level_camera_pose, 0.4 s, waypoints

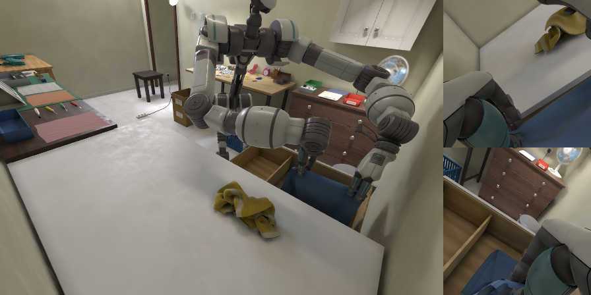R 364 509 637, -1 100 1, 65 0 76, 3, tips 17 35 153, 27 57 153, 6 61 155. L 507 502 510, 1 100 -1, 65 1 76, 4, tips 19 -46 151, 30 -69 154, 6 -72 154. Base. Camera 736, 3 55 83, 100 -5 0
R591627409499600501565500576003t500500500i500500500m500500500 L627626377501600499565501576004t500500500i500500500m500500500 B500500500

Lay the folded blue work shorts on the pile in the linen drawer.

R609656431499600501566500576000t507529491i502486494m501491495 L645654399501600499565500576000t505480493i499515494m500508496
